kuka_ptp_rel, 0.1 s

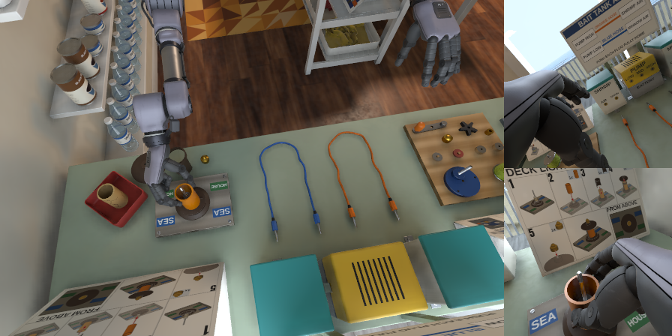R joints -5 11 87 6 -30 61, 516 -331 102, 46 47 -75, 71 -70 0, 42, tips 15 18 124, 23 76 126, 5 75 125, -12 42 56, -28 39 51. L joints -25 5 137 5 -52 5, 395 265 267, 38 -9 -92, -92 -2 -38, 96, tips 15 12 123, 26 -105 124, 5 -106 125, -16 -106 122, -40 -102 103. Torso joints 761. Base. Camera 779 -176 740, -42 5 -91, 19 98 -4

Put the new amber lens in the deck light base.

R: GRIP(45.4)
R: SET_thumb({thumb_x -0.6, thumb_y -2.0, thumb_z 0.2})
R: SET_index({index_x 0.1, index_y 2.0, index_z 0.0})
R: SET_middle({middle_x 0.0, middle_y 2.4, middle_z 0.1})
